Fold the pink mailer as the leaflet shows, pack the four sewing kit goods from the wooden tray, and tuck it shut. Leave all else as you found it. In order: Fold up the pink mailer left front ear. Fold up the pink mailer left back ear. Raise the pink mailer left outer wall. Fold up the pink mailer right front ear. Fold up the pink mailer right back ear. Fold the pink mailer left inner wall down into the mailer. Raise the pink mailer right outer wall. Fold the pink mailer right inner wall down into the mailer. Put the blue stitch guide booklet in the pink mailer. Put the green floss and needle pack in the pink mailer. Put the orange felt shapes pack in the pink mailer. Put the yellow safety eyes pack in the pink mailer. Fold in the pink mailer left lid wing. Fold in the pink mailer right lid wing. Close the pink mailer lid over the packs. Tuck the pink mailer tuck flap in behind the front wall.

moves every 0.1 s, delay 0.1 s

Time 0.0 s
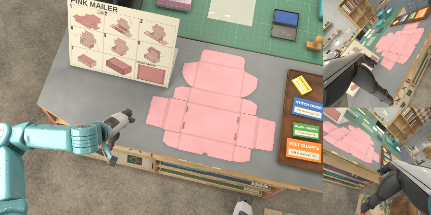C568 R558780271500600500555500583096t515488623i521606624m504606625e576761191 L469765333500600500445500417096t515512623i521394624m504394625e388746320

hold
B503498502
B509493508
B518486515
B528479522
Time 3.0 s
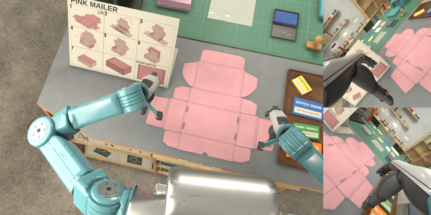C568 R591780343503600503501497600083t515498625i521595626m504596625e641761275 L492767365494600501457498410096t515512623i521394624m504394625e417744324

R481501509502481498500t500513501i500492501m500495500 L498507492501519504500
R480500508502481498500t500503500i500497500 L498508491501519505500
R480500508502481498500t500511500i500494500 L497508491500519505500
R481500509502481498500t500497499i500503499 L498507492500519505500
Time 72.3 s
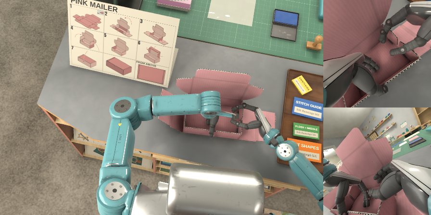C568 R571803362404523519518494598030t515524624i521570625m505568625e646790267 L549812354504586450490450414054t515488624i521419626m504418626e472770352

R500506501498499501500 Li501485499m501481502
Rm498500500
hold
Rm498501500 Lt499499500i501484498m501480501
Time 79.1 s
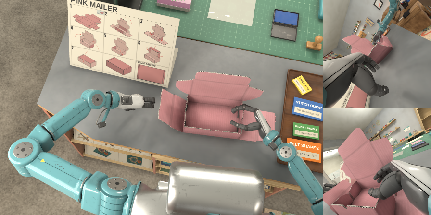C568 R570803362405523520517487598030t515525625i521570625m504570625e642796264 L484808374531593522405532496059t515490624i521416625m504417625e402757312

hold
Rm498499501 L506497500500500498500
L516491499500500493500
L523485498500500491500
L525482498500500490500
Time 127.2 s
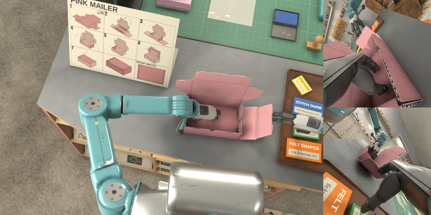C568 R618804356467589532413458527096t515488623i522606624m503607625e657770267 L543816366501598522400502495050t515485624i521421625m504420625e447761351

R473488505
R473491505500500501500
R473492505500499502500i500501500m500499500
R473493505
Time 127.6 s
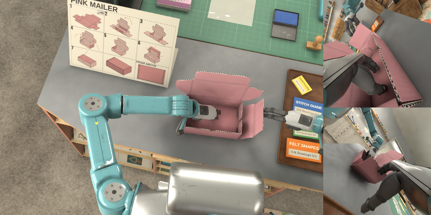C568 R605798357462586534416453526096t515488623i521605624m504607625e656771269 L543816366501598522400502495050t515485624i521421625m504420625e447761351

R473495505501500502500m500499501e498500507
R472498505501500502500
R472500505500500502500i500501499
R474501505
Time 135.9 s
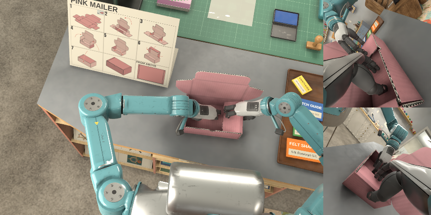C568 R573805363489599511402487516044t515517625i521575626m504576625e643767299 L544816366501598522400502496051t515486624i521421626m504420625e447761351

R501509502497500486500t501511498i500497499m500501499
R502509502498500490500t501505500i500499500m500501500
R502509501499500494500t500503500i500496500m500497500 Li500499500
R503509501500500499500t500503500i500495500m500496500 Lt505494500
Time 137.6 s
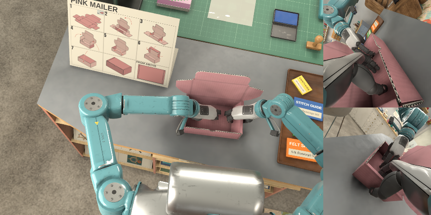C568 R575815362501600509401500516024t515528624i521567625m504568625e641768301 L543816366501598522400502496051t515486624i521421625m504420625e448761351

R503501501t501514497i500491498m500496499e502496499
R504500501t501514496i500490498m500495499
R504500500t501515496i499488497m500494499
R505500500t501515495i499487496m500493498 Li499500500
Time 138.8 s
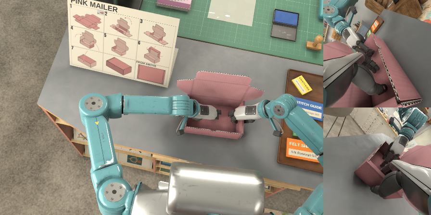C568 R578815362502600509401500516006t516537623i520557623m504559623e642767299 L544816366501598522400502496049t515485624i520420625m504420625e448761351

Rt502522491i500489496m500495499
R498498501500500501500t502523490i499488496 Lt505498500
R498497501500500503500t502524489i499487495m500494498
R499496501501500505500t502525489i499486495m500493498 Li501502500
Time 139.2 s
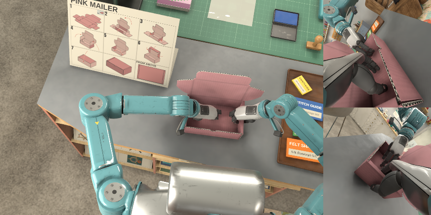C568 R578815362500600509401499516004t516538623i521556624m504557623e643767299 L544816366502598522400503496050t515485624i521421626m504420625e448761351

R499495501501500506500
R499494502501500506500t503526489i499485494m500492497 Li501501499
R499494502
hold
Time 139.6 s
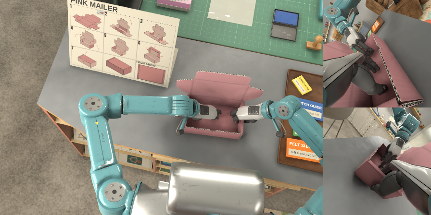C568 R578814362494599510402492516004t516538623i521556624m504557624e644768297 L544816366502598522400503496050t516485624i521421625m504420625e447761351

Lt504498501
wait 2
R497500502500500496500t501514495i500493497m501496498 Li500502501
R496502502499500492500t500499500i500499500m500499500
R495501502499500494500i500501500m500501500
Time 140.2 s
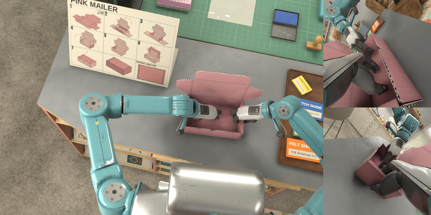C568 R578814362496599510402494516004t516537624i521556624m504557624e643768298 L544816366501598522400502495050t516485625i521421625m504420625e448761351

R495498502t500499500i500502500m499502500 Lt504499500
R498488501t500501499i500503500m500503500
R499475501t500501499i500504500m500504500
R499468501t500498499i500505500m500505500 Lt503499500
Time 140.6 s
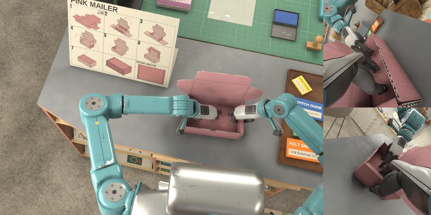C568 R577811362501600509401499516012t516532625i521558624m503559624e642765300 L544816366501598522400503496050t515485624i521421626m504420625e448761351

R501469501i500504501m500504501
R509476499t499498500i500503501
R516483496 Lt503500501
R513491497t500499500i500501500
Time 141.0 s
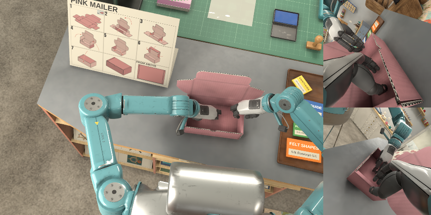C568 R579799361501600509401499516019t515529624i521563625m503564625e645760299 L544816366502598522400503496050t515485624i521421626m504420625e448761351

Rm501500500 Li501501499
hold
hold
hold
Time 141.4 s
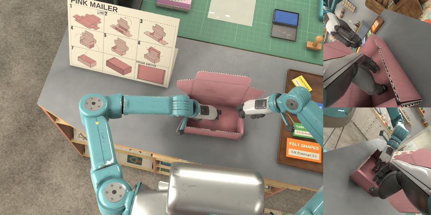C568 R581797361501600509401499516020t515529624i521564625m504564625e645760298 L544816366501598522400502495049t515485624i521421625m504420625e448761351

R501505501e502498499
R502510500
R502511500499501500500 Lt504501501i500500501
R502510501
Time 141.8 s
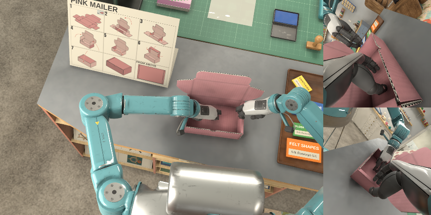C568 R582799360501600509401499516020t515529624i521564625m504564625e646760298 L544816366501598522400502495049t515485624i521421625m504420625e448761351

R502513501 Lt504502501
R502515501 Lt504502500
R503515501i501502501
Ri501503502 Lt505503500i501499500
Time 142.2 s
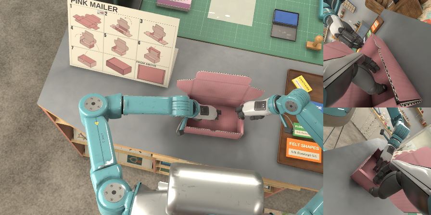C568 R581800360499600509402498517019t515529624i520562624m504564625e646761298 L544816366501598522400502496049t514484624i521421625m504420625e448762351

R504514501i501504502
hold
R504514501499500497500i501505502 Lt505503501
Li500499500
Ri501506502
R503512500t500494500i501513502m500507500 L498511501t505506501i500496500m500498500
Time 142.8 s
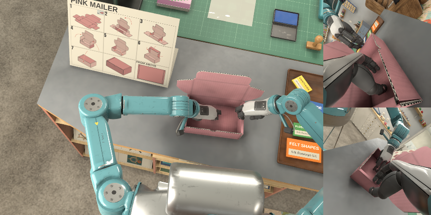C568 R581800361499600509402498517019t515529624i521562624m504564625e646761298 L544816366502598522400503496049t514484624i521421625m504420625e448762351

R503507500t500488501i501521502m500513500 L498508501t505507501i500495501
R502502500t500484500i500529500m500515500 L499504501
R500497501t500482500i500536498m500517500 L499500501t505507500i500495500
R499487501t500482500i499519498m500518500 L499487499t504507500
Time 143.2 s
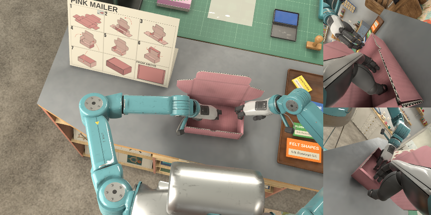C568 R582800360501600508402499517044t515519625i522580626m504575625e646761298 L544816366501598521400502496052t515486625i521419626m504419625e448761351

R500482500t500482500i499510500m500519500 L499467496i500499500
R512483497500503500500t500487500i500501501 L498452494500501499500t498500500i500502500
R533488492499510500500 L495449494499501499500t496497500e493471501
R548491489498515501500 L484457497496500496500
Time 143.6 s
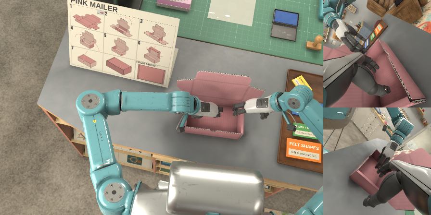C568 R583794360502600508402500519086t515497625i521600625m504597626e647758297 L543804365502598521400503496060t519492625i521416626m504419625e446756352

R553492488498517501500 L466470502493501492500
R549494492498518501500e518491465 L452483506491501489500
R542496497499519500500 L447489508490502488500t500499500
R535500501499519500500 L447492509489502487500
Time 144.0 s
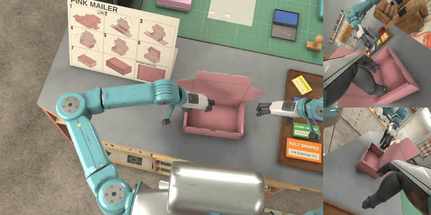C568 R606790356502600505411499545089t515495624i521599625m504599625e657754280 L528789365514598511401515497056t515489625i521418626m504419625e426751342

R528504505499519501500 L448494512489502487500
R523505509499519501500 L450497516489503486500
R520506511499520500500 L454500518489504486500
R519507511499520500500 L457502519489505486500
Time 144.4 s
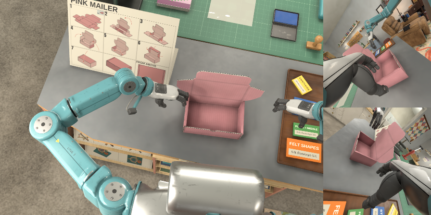C568 R618791358502600503426499568089t515495624i521599625m504599625e658754275 L508786370534594496406533497056t515488625i521418626m504419625e413755329

R518507511500519500500 L459503519489505486500
R518506512500519500500 L468502515492503488500
R518506512500519501500 L484502508496501494500
R518506511500519501500
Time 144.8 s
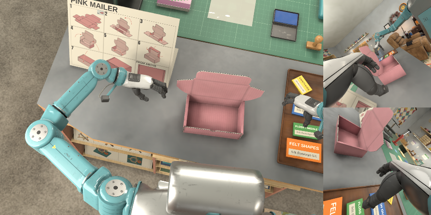C568 R625793362502600502445500584089t515495624i521599625m504599625e659754274 L495786376549585483413549497055t515488625i521418626m504419625e412759327

R519507511500520500500
R518507511500520500500
R517507511500519500500e499499504
R518506511500519500500e499498505
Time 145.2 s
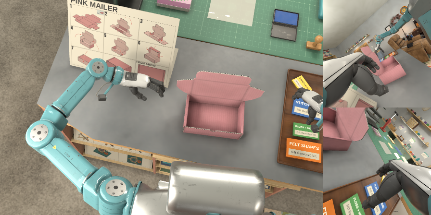C568 R632796367501600501472499596089t515495624i521599625m504599625e659754275 L494787376550585482413550496055t515488625i521418626m504419625e412759327

R518505512500519501500 Le500496501
R518506512500519501500
R518507511500519500500
R518507511500520500500
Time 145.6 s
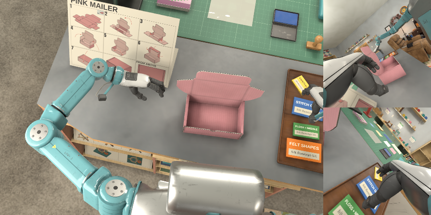C568 R640798372500600500499500600089t515495624i521599625m504599625e658754277 L494786376550585482413550496055t515488625i521418626m504419625e412758327

R518506511500520500500
R514505509500515500500
R507502504500507500500
hold
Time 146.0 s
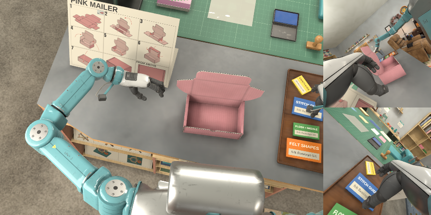C568 R647801376500600500526500597089t515495624i521599625m504599625e656755281 L494787376549585482413550496055t515488625i521418626m504419625e412758327

hold
R500500500
L500500500
hold
R499500499
R499499499
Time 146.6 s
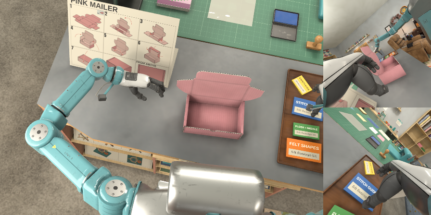C568 R647801376500600500527500596089t515495624i521599625m504599625e656755281 L494787376549585482413550496055t515488625i521418626m504419625e412758327

hold
hold
hold
R500512500
R500524500
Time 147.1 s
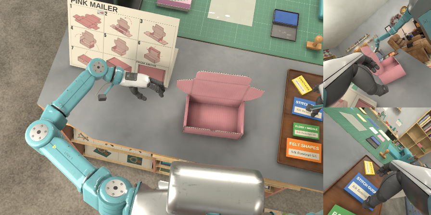C568 R647801376500600500527500596089t515495624i521599625m504599625e656755281 L494787376549585482413550496055t515488625i521418626m504419625e412758327

R501529500500501500500
R501526500
R500523499
R500520499
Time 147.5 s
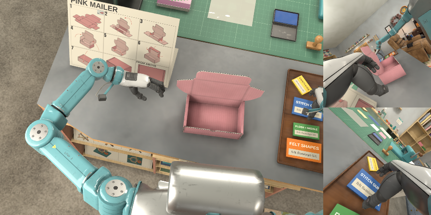C568 R647811376500600500528500596089t515495624i521599625m504599625e655759281 L494787376549585482413550496055t515488625i521418626m504419625e412758327

R500512500
hold
hold
R500502500499500500500
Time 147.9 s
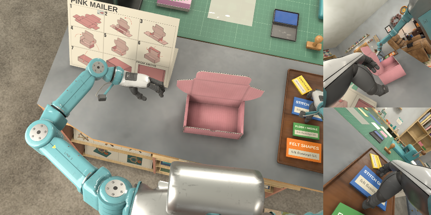C568 R647816376500600501528499596089t515495624i521599625m504598625e655761281 L494787376550585482413550496055t515488625i521418626m504419625e412758327

hold
Rt500505500i500493500m500494500 L500500500
Rt500511500i500487500m500489500
R500502499t500511500i500487500m500488500
Rt500510499i500494500m500489500
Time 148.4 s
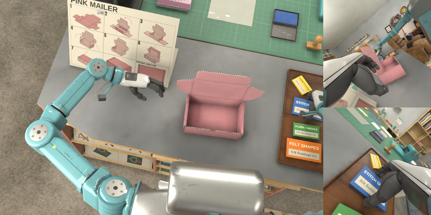C568 R647816376500600501527499596073t515502625i521589625m504591625e655761281 L494787376550585482413550496055t515488625i521418626m504419625e412758327

Rt500498500i500499500m500495500
Rt500503500i500496500m500499500
Rt500508501i499493501m500498501
Rt500516500i499491500m500497500
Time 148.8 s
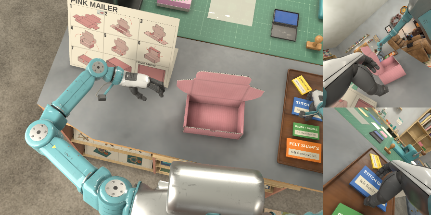C568 R647816376500600501527499596072t515502624i521588625m504590625e655761281 L494787376550585482413550496055t515488625i521418626m504419625e412758327

Rt501516500i499490500m500496500
Rm500495500
Rt501514500i500489500
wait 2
R499481499
R495462497
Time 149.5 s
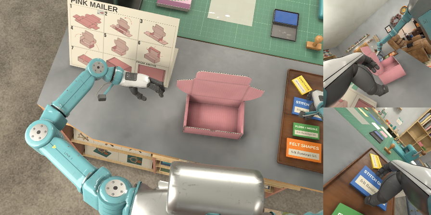C568 R647816376500600500527500596070t515503624i521588625m504589625e655761281 L494787376549585482413550496055t515488625i521418626m504419625e412758327

R481459492500499500500e505483496
R466472484500498500500
R457483481499498500500
R454489479499498500500
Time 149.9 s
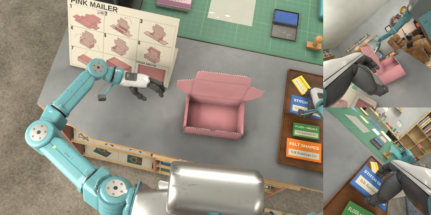C568 R635801370500600500526500597070t515503624i521588625m504589625e657756279 L494787376550585481413550496055t515488625i521418626m504419625e412758327

R452492479500498500500
R451493479500498501500
R451493479499498501500
R452493480499498500500e494498515
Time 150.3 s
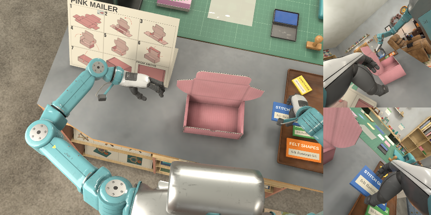C568 R615798361500600500523500597070t515503624i521588625m504589625e656756281 L494787376549585482413550496055t515488625i521418626m504419625e412758327

R451493485500498500500
R449495491500497500500
R448497499
R448498504499498500500
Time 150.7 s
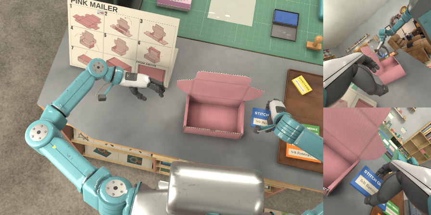C568 R596796357500600500520499598070t515503624i521588625m504589625e652756289 L494787376549585482413550496055t515488625i521418626m504419625e412758327

R448498507499498500500e469501541
R448498508500497501500e465499539
R448499508e463500536
R448499508500498500500
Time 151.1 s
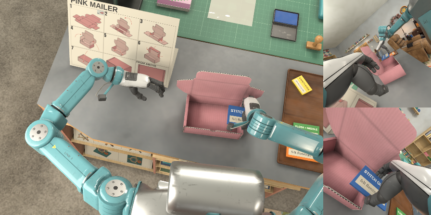C568 R574795360500600500517500599070t515503624i521588625m504589625e640757306 L494787376549585481413550496055t515488625i521418626m504419625e412758327

R448500508500498500500
R451505508500498500500
R467523506
R484540504
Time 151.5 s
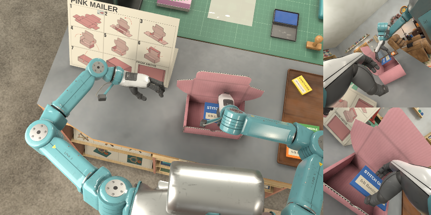C568 R553798364501600499515501599070t515503624i521588625m504589625e619760320 L493787376549585482413550496055t515488625i521418626m504419625e412758327

R496545502501499501500e498521496
R500540500
R501528499
R500517499
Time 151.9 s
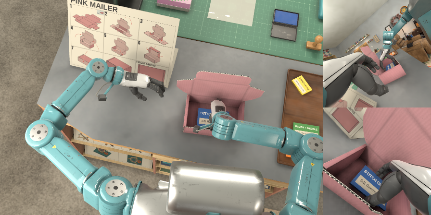C568 R551815364500600500514500599070t515503624i521588625m504589625e619768318 L494787376549585482413550496055t515488625i521418626m504419625e412758327

R500508500500500500500
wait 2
Rt501507500i500495500m500498500
Rt500501500i500501500m500500501
Rt500499500m500501500
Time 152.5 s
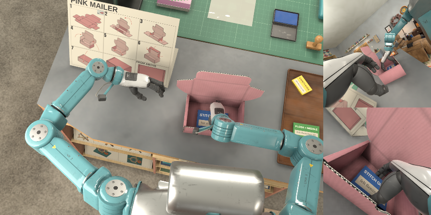C568 R551816364500600500514500599071t515502624i521588625m504589625e619769317 L494787376549585482413550496055t515488625i521418626m504419625e412758327

Rt500499500i500502500m500502500
Rt500498500i500502500m500503500
Rt500498500i500503500m500504500
Rt500497500i500503500m500506500
Rt500499500m500506500
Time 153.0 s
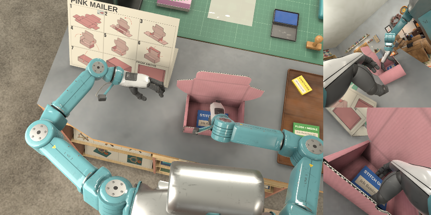C568 R551816364500600500514500599077t515499624i521592625m504590625e619769317 L494787376549585482413550496055t515488625i521418626m504419625e412758327

Rm500506501
hold
R501491501m500504501
R501473501
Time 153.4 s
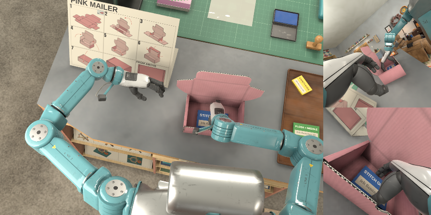C568 R551816364500600500514500599080t515499624i521593625m504595625e619769318 L494787376549585482413550496055t515488625i521418626m504419625e412758327

R500458500i500502500m500499500e501477506
R500452498e502473506
R509459497500495500500i500501500
R524474495500488500500m500499500
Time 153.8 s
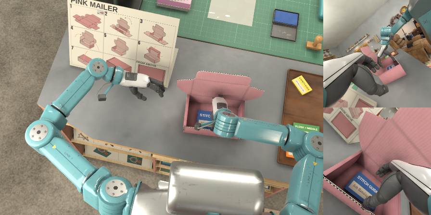C568 R552799364500600500513500599081t515499624i521595625m504596626e621759319 L494787376550585482413550496055t515488625i521418626m504419625e412758327

R535488494499483500500
R539496494499481500500
R539500494500481500500
R539502494500481500500
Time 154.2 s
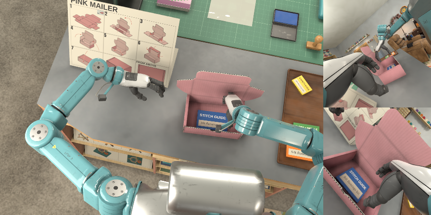C568 R566794361500600500489500599081t515499624i521594625m504595626e638758307 L494787376550585482413550496055t515488625i521418626m504419625e412758327

R539501494500481500500
R539501494500481500500e530493462
R539501495500481500500
R539501495499481500500
